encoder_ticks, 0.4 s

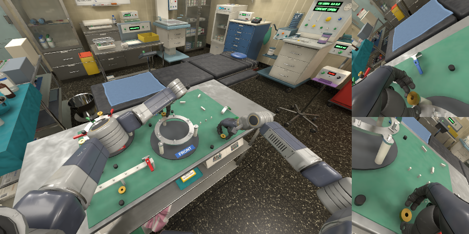R joints 50 64 -80 73 71 -55 -15, 600 -234 29, 0 0 -100, 84 54 0, 31, tips 15 24 125, 24 70 125, 6 70 126, -10 40 66, -22 39 60. L joints 1 76 -65 45 25 -94 86, 674 104 108, 0 0 -100, -65 -76 0, 35, tips 15 -22 125, 23 -72 125, 6 -71 126, -10 -40 66, -22 -39 60. Torso joints 588. Base. Camera 117 4 605, 73 4 -68, 6 -100 0
2621,2771,1137,2883,2855,1421,1876,31,15,24,125,24,70,125,6,70,126,-10,40,66,-22,39,60,2055,2907,1303,2561,2333,974,3021,35,15,-22,125,23,-72,125,6,-71,126,-10,-40,66,-22,-39,60,588,0,0,2048

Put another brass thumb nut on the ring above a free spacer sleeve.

2620,2762,1136,2874,2852,1429,1867,21,15,30,124,24,65,125,6,65,125,-10,40,65,-21,39,59,2008,2921,1319,2485,2321,943,3091,21,15,-29,125,23,-65,125,6,-64,125,-10,-40,65,-21,-39,59,588,0,0,2048
